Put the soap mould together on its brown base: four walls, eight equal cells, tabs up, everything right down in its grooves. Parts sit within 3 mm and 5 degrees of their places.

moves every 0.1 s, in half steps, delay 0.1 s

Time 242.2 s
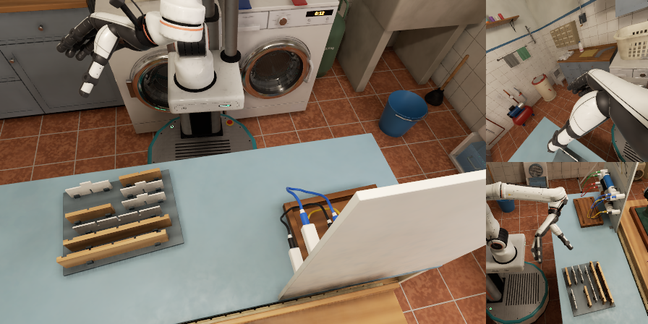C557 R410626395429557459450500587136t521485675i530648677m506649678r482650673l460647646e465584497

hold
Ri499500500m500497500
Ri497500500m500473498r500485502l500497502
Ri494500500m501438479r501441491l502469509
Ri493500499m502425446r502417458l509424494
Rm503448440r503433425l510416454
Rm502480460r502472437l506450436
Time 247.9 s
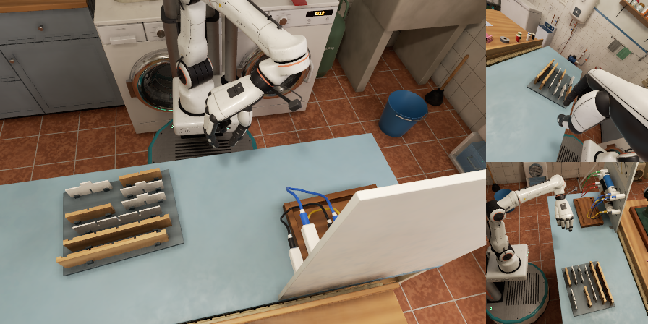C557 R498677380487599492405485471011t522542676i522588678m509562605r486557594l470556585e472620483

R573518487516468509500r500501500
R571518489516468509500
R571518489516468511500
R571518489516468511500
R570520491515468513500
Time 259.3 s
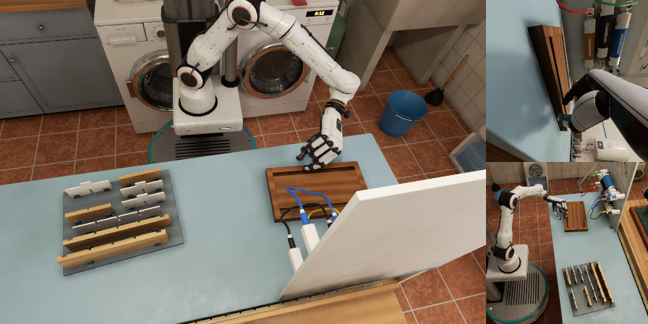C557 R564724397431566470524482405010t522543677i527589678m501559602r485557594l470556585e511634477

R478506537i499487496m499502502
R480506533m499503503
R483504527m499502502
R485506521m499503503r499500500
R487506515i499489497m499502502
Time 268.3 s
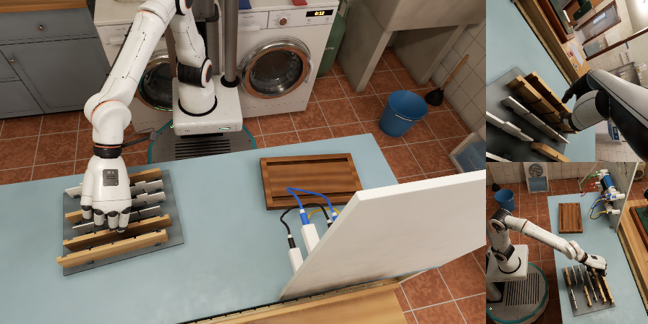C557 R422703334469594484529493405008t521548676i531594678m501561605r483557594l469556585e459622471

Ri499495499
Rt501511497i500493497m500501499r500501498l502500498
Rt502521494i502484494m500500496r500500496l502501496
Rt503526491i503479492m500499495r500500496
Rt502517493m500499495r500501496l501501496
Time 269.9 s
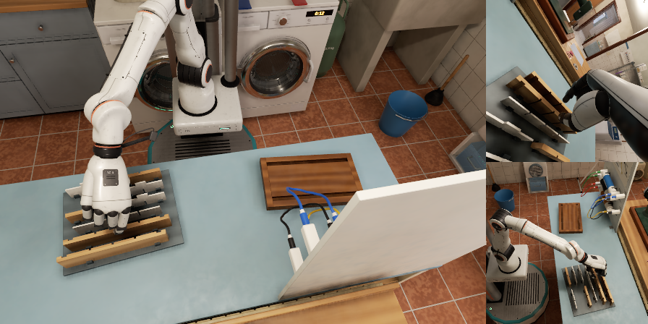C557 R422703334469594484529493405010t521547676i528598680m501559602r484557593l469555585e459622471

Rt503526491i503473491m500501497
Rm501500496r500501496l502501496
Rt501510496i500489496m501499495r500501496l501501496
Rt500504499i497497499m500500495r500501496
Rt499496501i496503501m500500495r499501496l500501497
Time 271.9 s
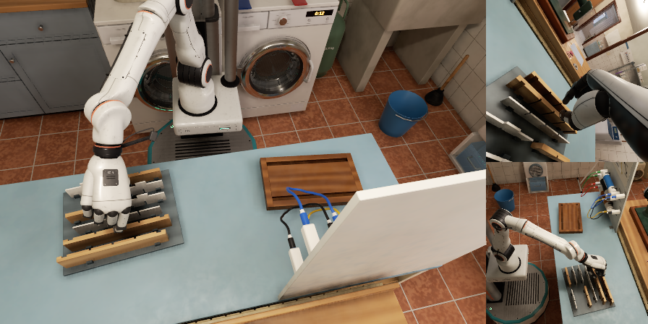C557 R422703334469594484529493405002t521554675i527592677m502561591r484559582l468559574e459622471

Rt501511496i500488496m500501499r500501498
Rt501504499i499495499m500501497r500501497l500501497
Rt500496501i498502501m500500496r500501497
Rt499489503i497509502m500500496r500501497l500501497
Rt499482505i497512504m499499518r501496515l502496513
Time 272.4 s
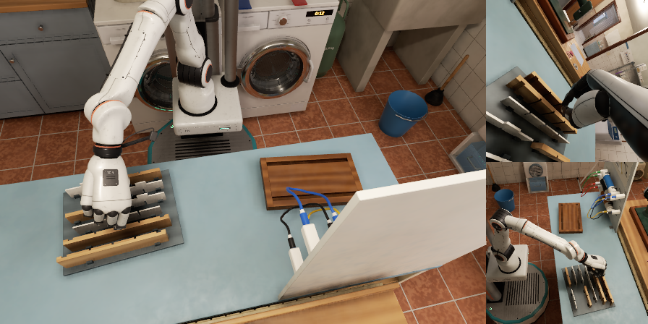C557 R422703334469594484529493405000t522564671i527582675m502563588r484561579l467560571e459622471

Ri498506503m499499519
Rt500494502i499504501
Rt501511497i500487496m500503504r500501500l500500501
Rt502523493i501475493m500502499r500500496l500501496
Rt502525491i502471491m500501497r500500496l501501496
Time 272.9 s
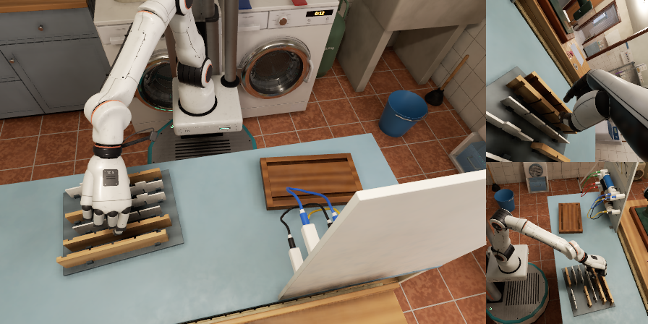C557 R422703334469594484529493405010t521548676i526600679m501559601r485557593l469556584e459622471

Rt502515494i502478493m501501497r500501496l502501496
Rt501505497i501488496m501501497r500501496l501501497
Rt500498500i499497499m501500495r500501496l501501497
Rt499491503i497505502m500500495r499501496l500501497
Rt498485505i496512503m500500496r499501496l500501497
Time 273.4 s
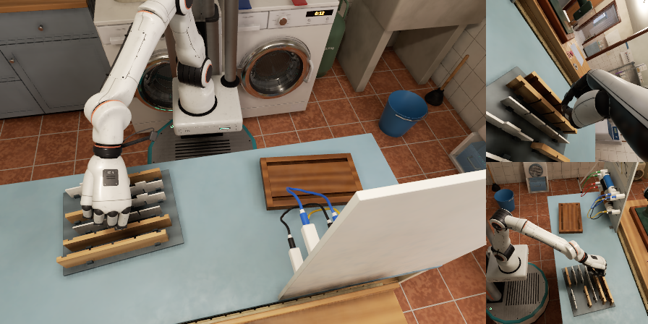C557 R422703334469594484529493405000t523566670i529582674m502559593r485558586l469558577e459622471

Ri497511503m500502499r500501496l500501497
Rt501503499i500495499m499504501r500502498l501500499
Rt502518494i502480494
Rt502521492i502478492m500502500r500501499l500500499
Rt502513495i501486495r500501498
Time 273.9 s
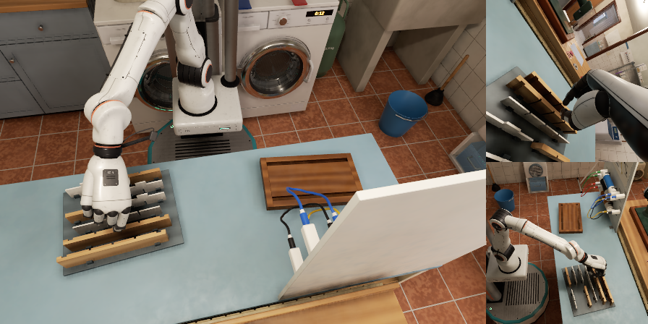C557 R422703334469594484529493405000t523562672i526585675m501562590r484560581l468559574e459622471

Rt501504498i500494498m500501498r500501497l499501497
Rt500496501i498501501m500501496r500501497
Rt499489504i497508503r500501497l500502497
Rt499485505i497512504m500502498r500502498l500501499
Rt500495502i499503501m499500504r501499503l501499503
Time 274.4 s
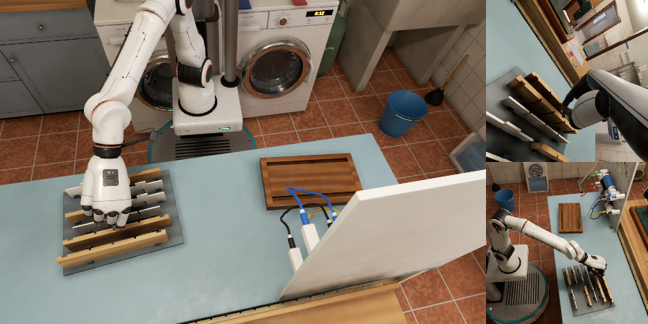C557 R422703334469594484529493405000t522561672i525585676m502563586r484561578l467560571e459622471

Rt501511496i501488496m499499506r501498505l502497504
Rt503521492i503478492m500499504r500499503l501498503
Rt502517493m500501501r500501500l501500500
Rt501508497i501488496m500502500r500501498l500501499
Rt499500500i499496499m500501497r500501497l500502497
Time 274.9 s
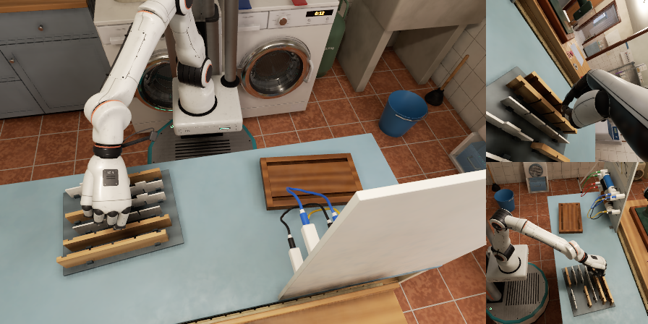C557 R422703334469594484529493405000t523566670i526582674m502562589r485560581l467558574e459622471

Rt499492502i498504501m500501496r500501497
Rt499485504i497511503r500501497l499502497
Rt499487504i497511503m499501502r500500501l501499501
Rt501503499i500497499m499499506r500498504l502498504
Rt502519494i502482494
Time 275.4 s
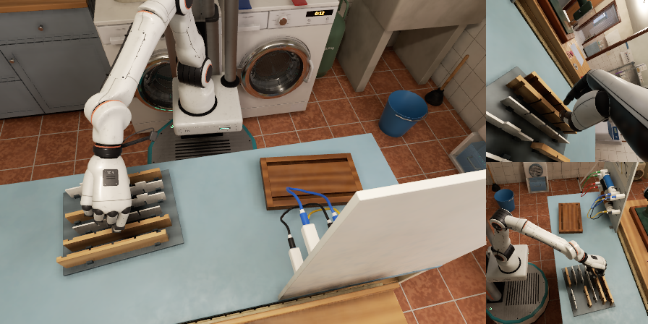C557 R422703334469594484529493405005t522552675i523593678m502564587r485562578l467560571e459622471

Rt502521492i503478492m500500503r501500501l500499502
Rt501513495i501484495m500501501l500500499
Rt501507497i501488496r500501499
Rt500499500i500495499m500501498r500501497l500502497
Rt499492503i498503502m500501497r500501497
Rt498485505i497510504m500501496r500501497l499502497
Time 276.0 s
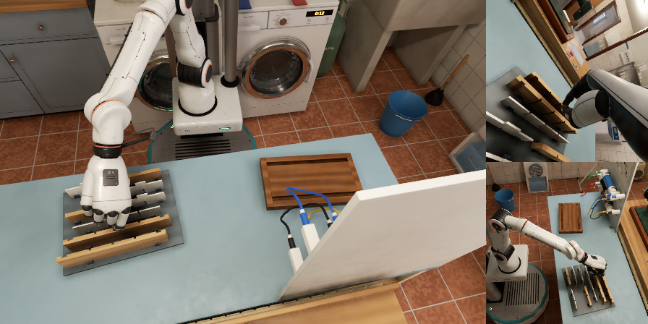C557 R422703334469594484529493405000t523566670i525583675m502563587r485561578l467560571e459622471

Rt499488504i498509503m500501502r500501500l501499501
Rt499487503i498510502m499499509r500498507l502497506
Rt500488502i499503501m499498518r501495517l502495515
Rm499498516
Rm499502508
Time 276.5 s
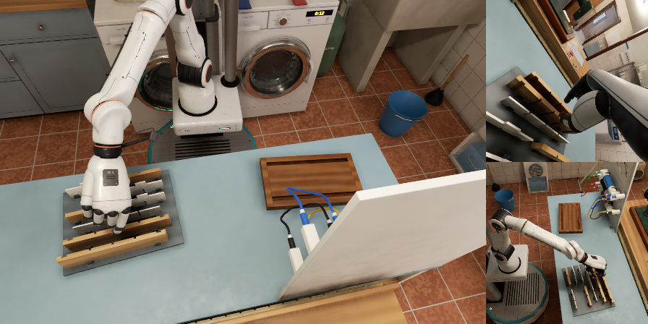C557 R422703334469594484529493405014t521545676i523602680m501560596r485557589l468556581e459622471

Rm500501504
Rm500501504r500500501
Rm500502506r499500501
hold
Rm501502503
hold
Rl501499500
Ri500492499m500504505
Rl501500500
Rm500502503l501500500
hold
Rm500503505l501500500
Ri500493500m500504505
hold
Rm500502503
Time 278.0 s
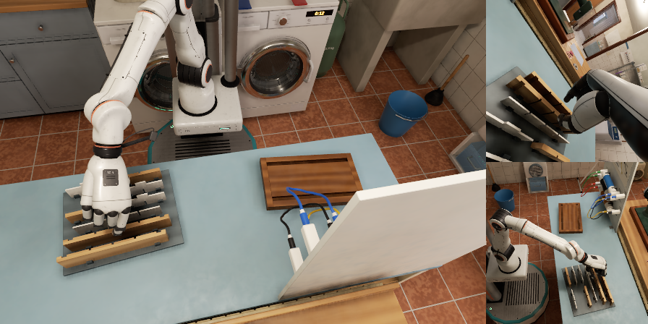C557 R422703334469594484529493405017t521542676i525603680m501558600r485557594l469555585e459622471

Rm500503504
Rm500502503
Rm500503504
Rm500502503
Rm500503504
Rm501502503
Rm501503504r499500500
Rm501502503
Rm500503504
Rm500502503
Rm500503504
Ri500493499m500502503
Rm500503504r501500500
Rm500502502
Rm500503504
Rt500501500i498496499m500501503r500497499l502498499
Rt500503500i505492499m497499493r500500494l501500495
Ri504492499m498499493r500500494
Ri503492499m499499493r500500494l501500495
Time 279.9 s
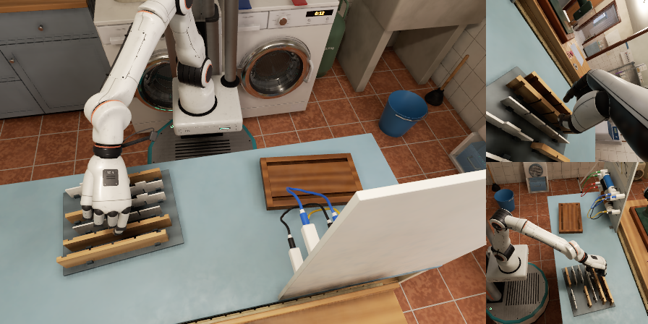C557 R422703334469594484529493405013t521543676i528598679m500557599r485555592l470554583e459622471

Ri501495499m500501495r501498496l501499497
Rm501501496r501498496l501498497
Ri500498500r501498496l501499499
Ri499499500m501501499
Rm502500499
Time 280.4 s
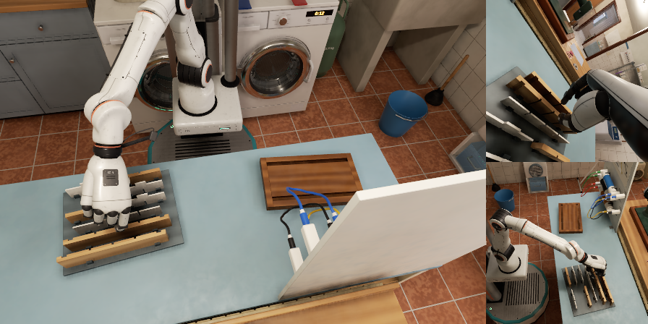C557 R422703334469594484529493405007t522545676i531589678m501557591r485554585l469554577e459622471

hold
Rm502500500
Rm502500500
Ri500499500m503500500l501500500
hold
R500504500m502500500
R498514498500498498500
R498524496502498498500m501500500
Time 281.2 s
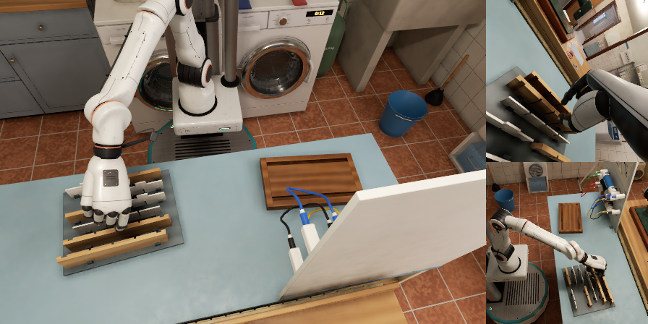C557 R422704334469594484530493405006t522545676i530588678m507557591r486553583l469554577e459622471

R498528494
R500528496
R498526500
R498520502
R500518500
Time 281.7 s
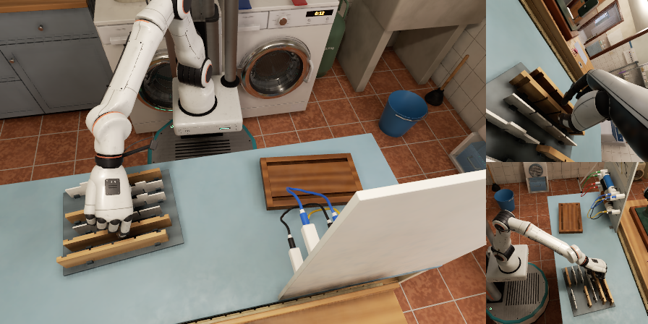C557 R421712333470594485530494405006t522545676i530588678m508557591r486553583l469554577e457623468

R500516500
R500512502
R500506502
hold
hold
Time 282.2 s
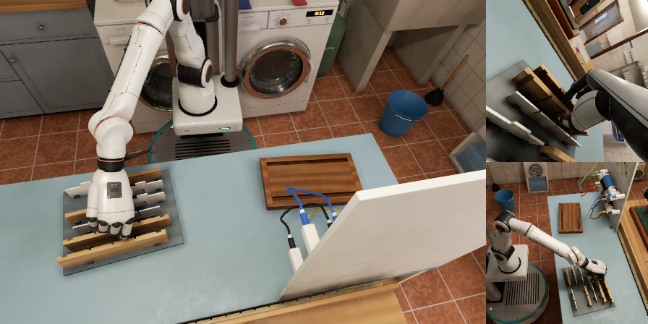C557 R421715332470594485530494405006t522545676i530588678m508557591r486553583l469554577e457624466

Ri499500500m500501503r500501502l501501503
Rt500504500i492497500m501505515r500504511l501502508
hold
Rt500504500i496496500r500502506
Rt500504500i500494500
Rt499504500i500494500
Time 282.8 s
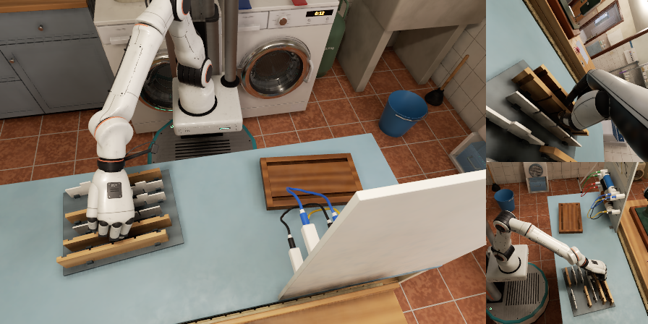C557 R421715332470594485530494405003t522549676i523585678m509561605r486557593l470555585e457624466

Rt500499500i500498499
Rt501510497i502489496m500500498r500500498l500500498
Rt502520493i503480492m500499495r500500496l501500496
Rt502528490i504474490r500500496
Rm500500495r500500496l501501496
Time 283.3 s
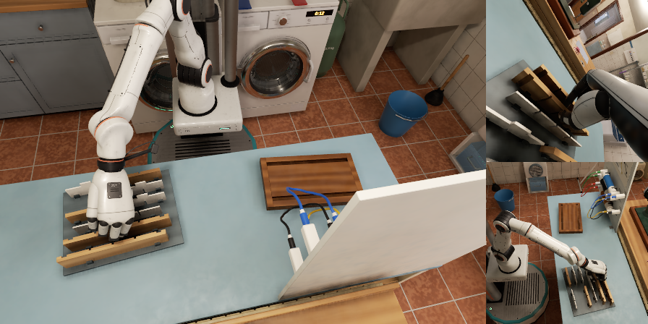C557 R421716332470594485530494405000t522551676i523581678m509562603r486557591l470556583e457624466

Ri505475490m500500495r500500496l501501496
Rt503526490r500501496
Rm500500496r500501496l500501497
Rt501526490i502474489m500500496r499501496l500501497
Rm500500496r499501496l501499499
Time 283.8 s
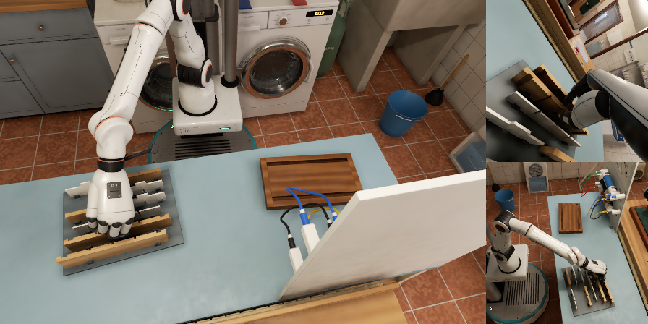C557 R421715332469594484530494405000t524552676i526581678m509562596r486557585l470557577e457624466

Rl502499503
hold
R500498502l502499503
Rl502498502
hold
Rl502498502
hold
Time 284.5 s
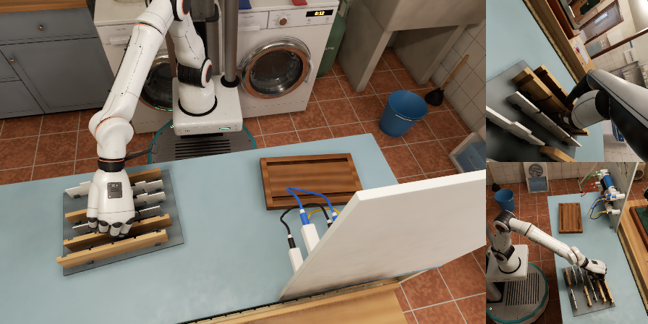C557 R421716332470594485530494405000t522552676i523580678m509562592r486558582l471554580e457624467

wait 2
R500492502
R500484502
R500466502
R500450502
R500428502
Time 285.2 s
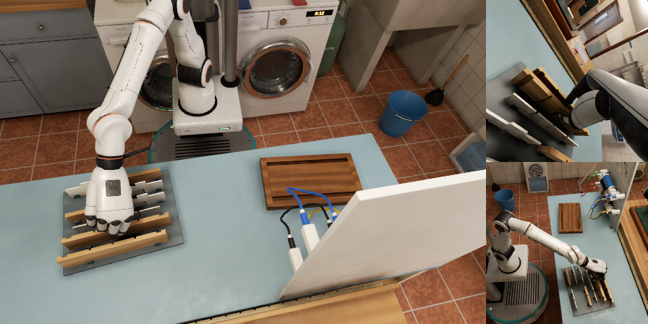C557 R421711332470594485530494405000t522552676i523580678m509562592r486558582l471553580e457623467

R504418504
R528430511
R553452516
R577470523502502500500
R593480530502504500500
